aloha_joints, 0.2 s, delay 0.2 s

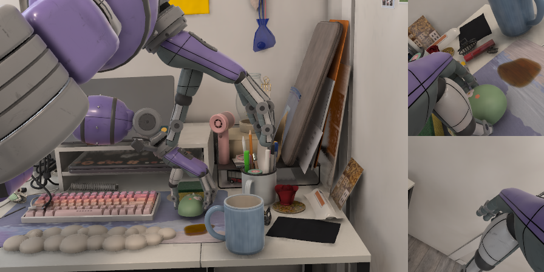R joints 154 14 -78 94 -99 100 -102, 515 47 312, 0 0 -100, 100 0 0, 96, tips 15 -12 123, 21 106 124, 4 106 125, -13 107 122. L joints -46 79 75 93 106 -48 -25, 446 525 27, 0 -5 -100, -98 19 -1, 50, tips 16 -11 124, 22 -77 125, 4 -75 125, -13 -72 122. Torso joints 255. Camera 518 -562 464, -3 97 -24, 100 2 -5
[-0.801, 1.381, 1.301, 1.627, 1.854, -0.830, -0.444, 0.53, 0.016, -0.011, 0.124, 0.022, -0.077, 0.125, 0.004, -0.075, 0.125, -0.013, -0.072, 0.122, 2.681, 0.247, -1.360, 1.644, -1.732, 1.748, -1.776, 1.00, 0.015, -0.012, 0.123, 0.021, 0.106, 0.124, 0.004, 0.106, 0.125, -0.013, 0.107, 0.122, 0.255]

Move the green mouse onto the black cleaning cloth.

[-0.726, 1.462, 1.445, 1.695, 1.617, -0.991, -0.014, 0.37, 0.019, -0.058, 0.110, 0.021, -0.050, 0.118, 0.004, -0.061, 0.121, -0.012, -0.066, 0.121, 2.681, 0.247, -1.360, 1.645, -1.732, 1.748, -1.776, 1.00, 0.015, -0.012, 0.123, 0.021, 0.106, 0.124, 0.004, 0.106, 0.125, -0.013, 0.107, 0.122, 0.255]
